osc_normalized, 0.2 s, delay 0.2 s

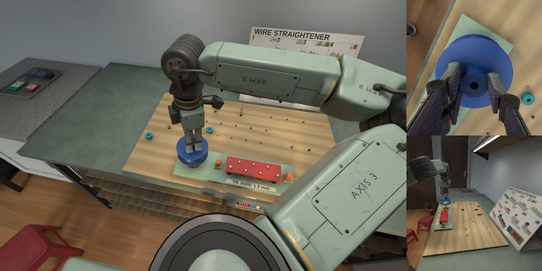R 535 116 900, 0 0 -100, 87 50 0, 29. Base. Camera 231 16 1315, 62 13 -77, 21 -98 0

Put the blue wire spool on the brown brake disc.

[0.002, 0.001, -0.114, 0.000, 0.000, 0.000, 0.66, 0.000, 0.000, 0.000]
